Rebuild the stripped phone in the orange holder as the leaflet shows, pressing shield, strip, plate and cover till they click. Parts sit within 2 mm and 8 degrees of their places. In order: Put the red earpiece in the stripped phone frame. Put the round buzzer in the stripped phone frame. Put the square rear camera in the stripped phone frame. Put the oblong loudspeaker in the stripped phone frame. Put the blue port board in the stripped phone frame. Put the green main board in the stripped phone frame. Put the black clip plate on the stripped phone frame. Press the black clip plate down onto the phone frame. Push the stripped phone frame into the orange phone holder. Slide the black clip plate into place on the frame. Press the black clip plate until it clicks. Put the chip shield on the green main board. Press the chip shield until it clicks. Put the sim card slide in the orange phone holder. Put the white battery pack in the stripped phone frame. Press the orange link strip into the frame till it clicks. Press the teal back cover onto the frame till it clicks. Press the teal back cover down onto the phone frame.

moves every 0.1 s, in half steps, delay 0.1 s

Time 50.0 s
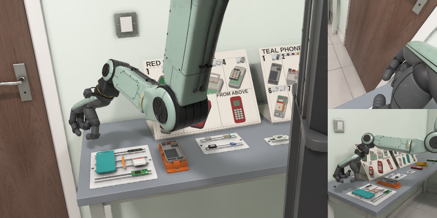C522 R427621496486598483426501567016t522530629i523578631m508552590r487548580e504566414

R507502575503536500500t500506500
R507502575501538499500t501498499i501497499r500500499
R507500578501538499500t501506497i502489496m500500497r500500497
R507500581503536500500t500499500i500499500m501500500r500501500
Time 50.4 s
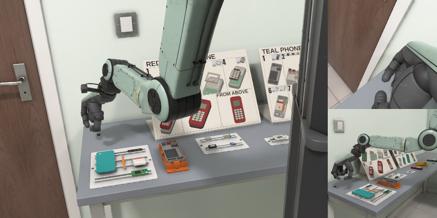C522 R429621513482598488447501585011t522534629i524575630m508552589r487548580e501563421

R506502579503534500500t500503501m500500501r500500501
R506502574501530499500t500501501
R505506567501526499500t500502500
R505512558501522499500
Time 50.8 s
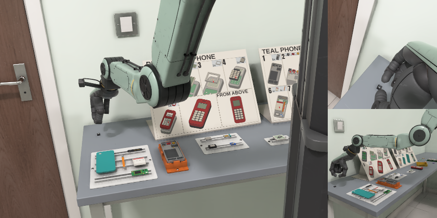C522 R430622532479598493471501596007t522537629i524575631m508552590r487548580e496557433

R504520543501518499500
R502526528503514500500
R500528514503508500500
R498524504501504499500
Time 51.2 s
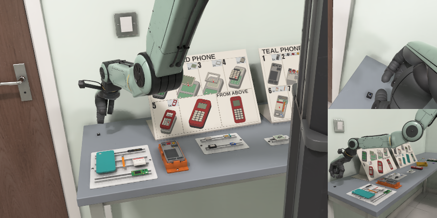C522 R431627540479598495481500598007t522538629i524575631m508552590r487548580e493553439

R499514499501502499500
R500506497
hold
hold
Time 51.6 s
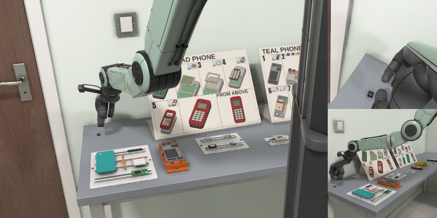C522 R431629540479598496482500598007t522538629i524575631m508552590r487548580e492552440

R494504500
R490506498
R490512498
R493516498
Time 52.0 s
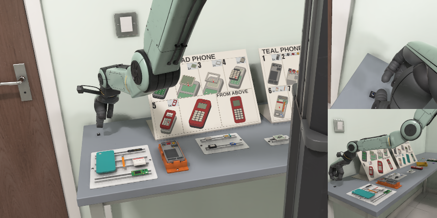C522 R429631539479598496482500598007t522538629i524575631m508552590r487548580e491552440

R494520500500498500500
R496524501
R499530501500498500500
R499532499
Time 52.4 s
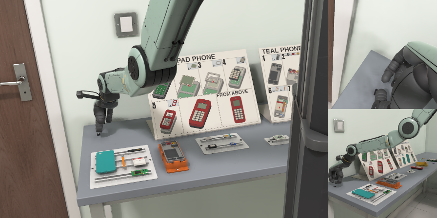C522 R428636539479598495480500598007t522538629i524575631m508552590r487548580e489549443

R500528500500498500500
R500520500
R500510500
hold
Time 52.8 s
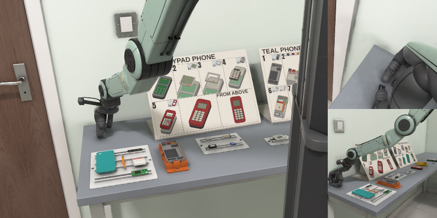C522 R428641540479598495479500598006t523538628i524575630m508552590r487548580e488546447

hold
hold
R500498497
R500494497
hold
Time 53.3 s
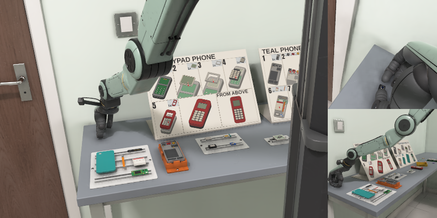C522 R428640539479598495479500598006t523538628i524575631m508552590r487548580e488547446

R501496499
hold
R500500500
hold
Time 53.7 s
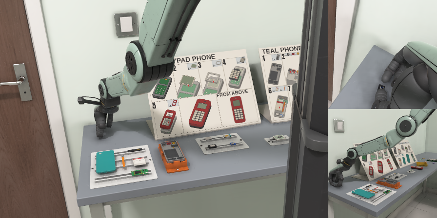C522 R429640539479598495479500598007t523538628i524575631m508552590r487548580e488547445

hold
Rt500501500i500498500
Rt500504500i501495500
hold
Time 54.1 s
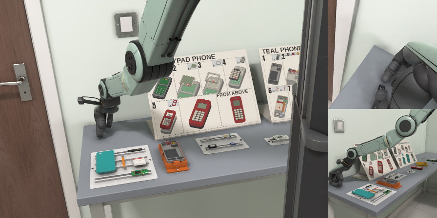C522 R428640539479598495479500598005t523539628i524573631m508552590r487548580e488547445

Rt500504500i501495500
Ri500495500
Rt499502500i500495500
Rt499503500i500495500
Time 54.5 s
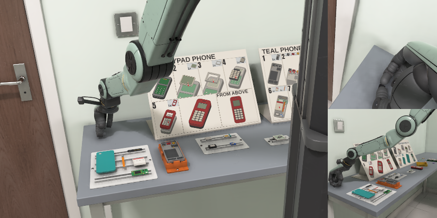C522 R428640539479598495479500598000t522542629i524568631m508552590r487548580e488547445

Rt500501499i500498498m500500499r500500499
Rt501503498i501497497m500500496r500500496
hold
R500498500t501505498i501495499m500500496r500500496
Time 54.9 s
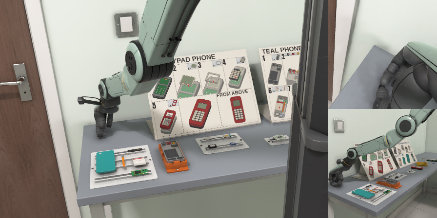C522 R428640539479598495479500598000t522542629i525567631m508552587r487548577e488547445

R500492500m500500496r500500497
R500486500m500500496r500500497
R500482500i501496497m500500496r500500497
R500482500m500500496r500501497
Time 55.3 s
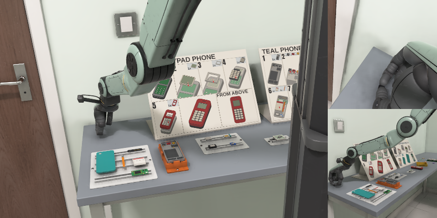C522 R428637539479598495480500598000t522542629i525567632m508552582r487548573e489549444

R500488500
Rm500501498r500501498
hold
R500500500i500496498m500501499r500501498
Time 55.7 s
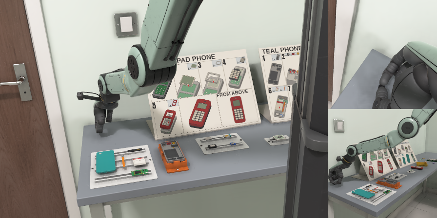C522 R428636539479598495480500598000t522542629i525567631m508553578r487550570e490549443

R500496500
R501482499
R503468497
R510464493
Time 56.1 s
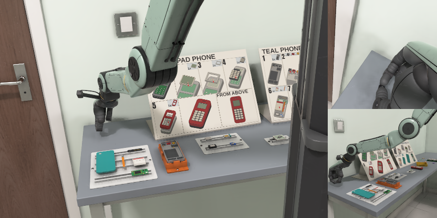C522 R429632539479598495480500598000t522542629i525567631m508554578r487550569e491551441

R517468489500502500500
R526474484
R533482480
R545490472500502500500
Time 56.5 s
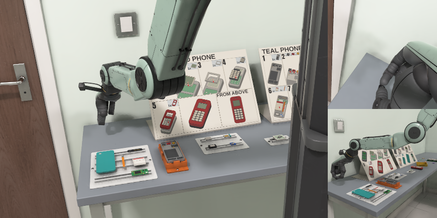C522 R434626536479598496481500598000t522542629i525567631m508554578r487550569e496557434

R555496465
R569500454499504499500
R581500449
R588502445499504501500
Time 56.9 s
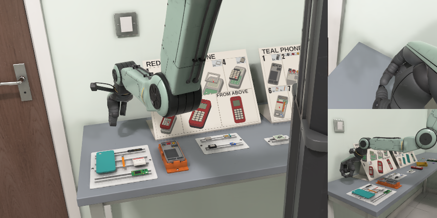C522 R449625526480598497483500599000t522542629i525567631m508554578r487550569e505564421

R592502444499506501500
R593502441499506499500
R593502441499504499500
R591504442499504499500
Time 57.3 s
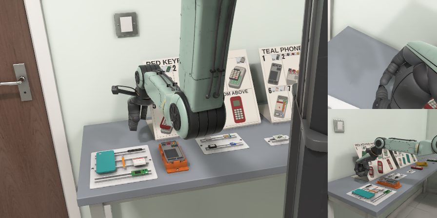C522 R469625514479598498487500599000t522542629i525567631m508554578r487550569e515569403

R588504445499504499500
R580504450499504501500
R569506457
R555514468499502499500
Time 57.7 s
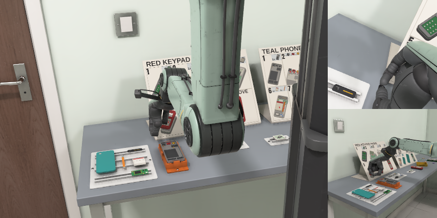C522 R486626503478598498490500599000t522542629i525567631m508554578r487550569e519570389

R539520477
R520524487499502499500
R509524495
R503516497
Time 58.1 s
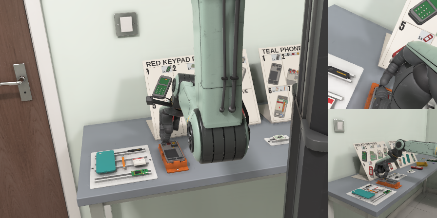C522 R492630499479598498491501600000t522542629i525567631m508554578r487550569e520570385

hold
hold
R500500500
hold
R500506500
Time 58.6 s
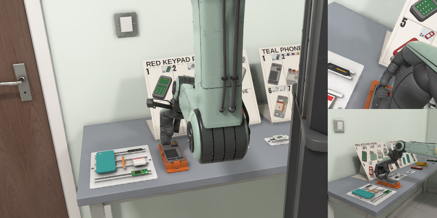C522 R492631499479598498491501600000t522542629i525567631m508554578r487550569e520570385

R500510500
R500510500
R499508501
hold
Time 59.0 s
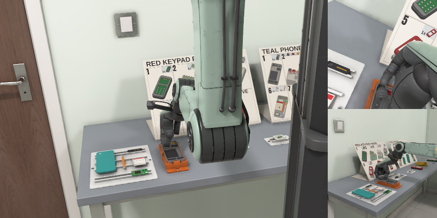C522 R492633499479598498491501600000t522542629i525567631m508554578r487550569e520570385

R500504500
hold
hold
R501500499
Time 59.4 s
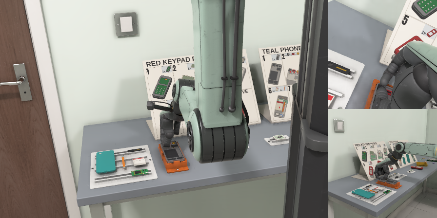C522 R492633499479598498491500600000t522541630i525567630m508554578r487550569e520570386

R501498499
hold
R500500500501500501500t501506496i500497499
hold
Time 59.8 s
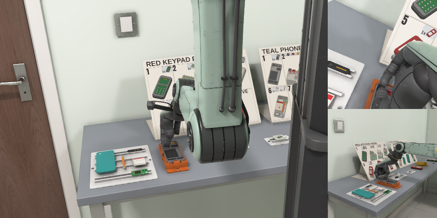C522 R492633499479598498491500600000t522541630i525567631m508554578r487550569e520570386

R500502500
hold
hold
Rt501503499i501498499
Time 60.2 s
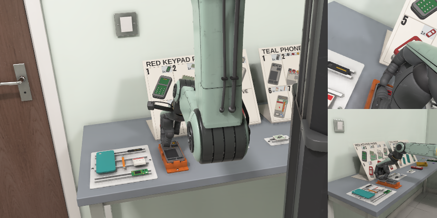C522 R492633499478598498491500600000t522542629i524567631m508554578r487550569e520570385

Rt500501500i500500501
R500500500t500499500i500501500
hold
Rt500498500i500502500
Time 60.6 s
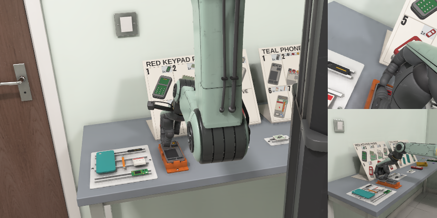C522 R492633499478598498491500600000t522541629i525567631m508554578r487550569e520570385

Rt500498500i499502500
Rt500495500i499507500m500500501r500500501
Rt500497500i499509500m500499506r500499505
Rt500499500i499508499m500500507r500499506
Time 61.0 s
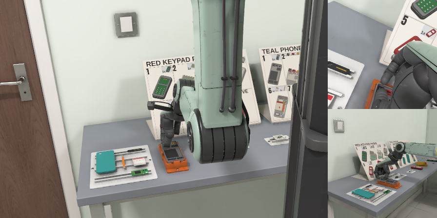C522 R492633499478598498491500600007t522537629i524574631m508553580r487550570e520570385

Ri500503500m500500507r500499507
R500496500i500499500m500500506r500499506
R500488500i500497500
R501482499
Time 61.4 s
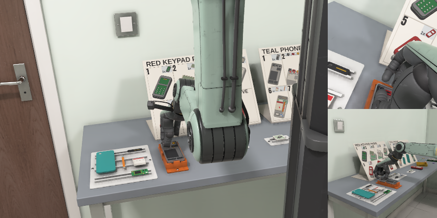C522 R492632499478598498491500600007t522538629i524576631m508553588r487548579e520570385

R503482500m500500501r500500501
R507486502m500500501
R511488503
R515492502
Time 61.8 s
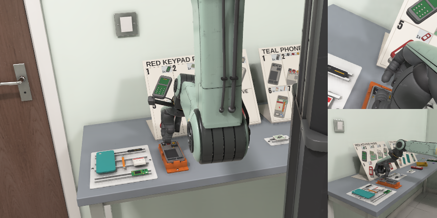C522 R493629499478598498491500600006t522538629i524575631m508552589r487548579e520570385

R515496502
R511498500
R506500500
hold
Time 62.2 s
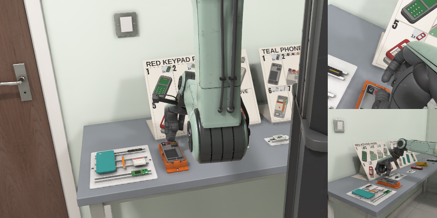C522 R496628500478598498491500600006t522538629i524575631m508552589r487548579e520570385

R500500500
hold
R508500500t500498500i500502500
R524500499
R541500500t500498500
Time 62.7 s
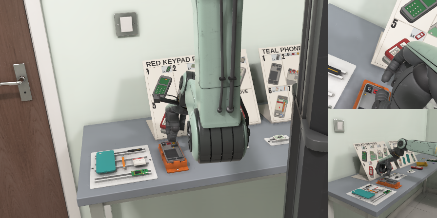C522 R497628500478598498491500600008t522537629i524576631m508552589r487548579e520570385

R555500498500498500500
R569500498499496499500
R581500499499496499500
R586500499499496499500
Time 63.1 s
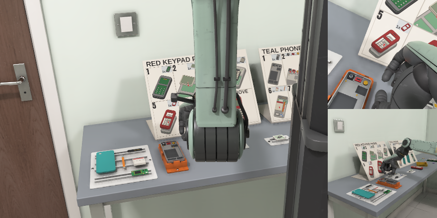C522 R511628499478598498489500599009t522536629i524577631m508553589r487548579e519570386

R589500499500494497500
R582500500
R569502498499498499500
R555504498499498499500
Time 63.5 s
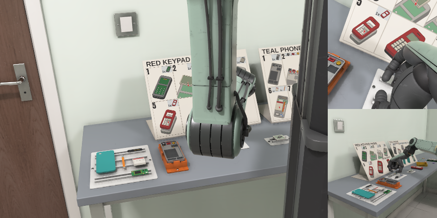C522 R529628499479598497486500599009t522536629i524577631m508553589r487548579e520570390

R541506500
R527510500
R511512500
R503510500
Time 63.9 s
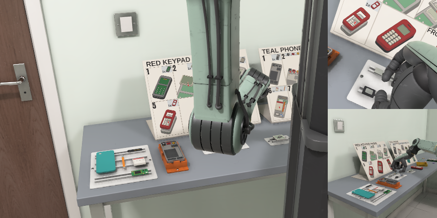C522 R537630499479598497485500599009t522536629i524577631m508553589r487548579e522570394

hold
hold
R500500500
R500500500500498500500
hold
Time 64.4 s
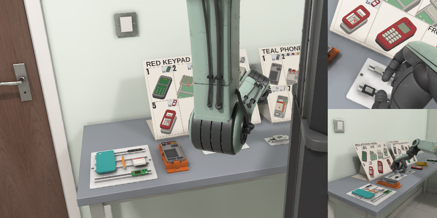C522 R537631499479598496485500599009t522536629i524577631m508553589r487548579e522570394

hold
R493502498
R486504497
R486506497
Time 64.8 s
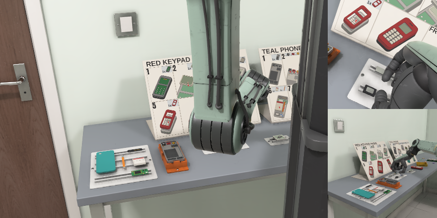C522 R536631498479598496484500599009t522536629i524577631m508553589r487548579e521570393

R487506498
R490510498
R493514498
R496516498
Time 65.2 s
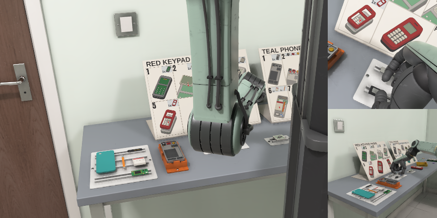C522 R534633498479598496484500599009t522536629i524577631m508553589r487548579e521570392

R497516500
R499516501
R500516500
R500510500
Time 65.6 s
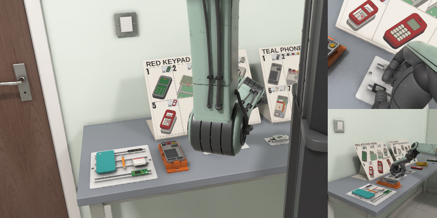C522 R533637498479598496484501599009t522536629i524577631m508553589r487548579e521570393

R500504500
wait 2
Rt500502500i500498500
Rt500505500i500495500
hold
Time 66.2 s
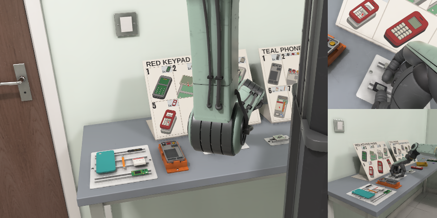C522 R533638498479598496484500599009t522536629i524576631m508553589r487548579e521570393

Ri500495500
Ri501495500
Ri501495500
Rt500498500i500499500
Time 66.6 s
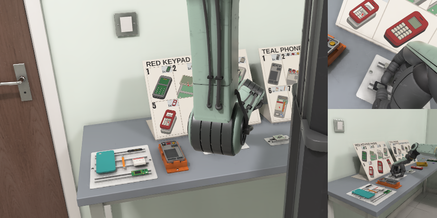C522 R533638498479598496484500599002t522541629i524571631m508553589r487548579e521570393

Rt500501498i500498498m500500498r500500499
Rt501503498i500498498m500500496r500500496
R500492500t501505498i501496498
R500486500m500500496r500500496
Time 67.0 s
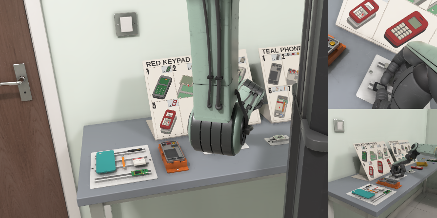C522 R533637498479598496484500599002t522539628i524569630m508553587r487549577e521570393

R500482500m500500496r500500497
R500482500t500504499m500500496r500500497
R500488500m500500496r500501497
hold
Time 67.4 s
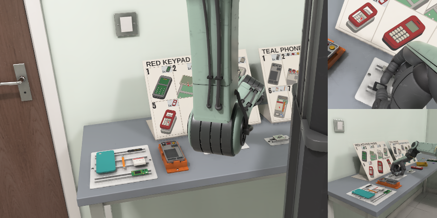C522 R533634498480598496484500599002t522540628i525569631m508553582r487549573e521570392

Rm500500497r500501497
hold
R500498500
R499490499
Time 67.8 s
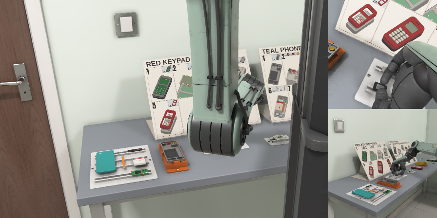C522 R533634498479598496484500599002t522540629i525569631m508553579r487550570e521570392

R496480496
R488480490500502500500
R477486484
R467492476
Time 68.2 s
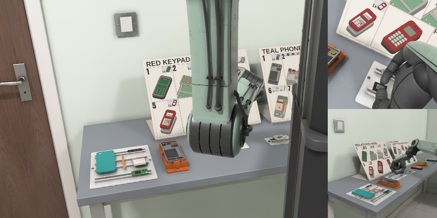C522 R531630496479598497485500599002t522540629i525569631m508553578r487550570e520570389

R459494470500502503500
R446498463500504503500
R436500455500504503500
R428500449500504503500
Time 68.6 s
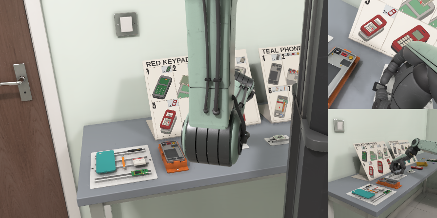C522 R521629489479598497487500599002t522540629i525569631m508553578r487550570e516570378

R425500446500506503500
R431500450
R442500458500502503500
R454502469500502503500
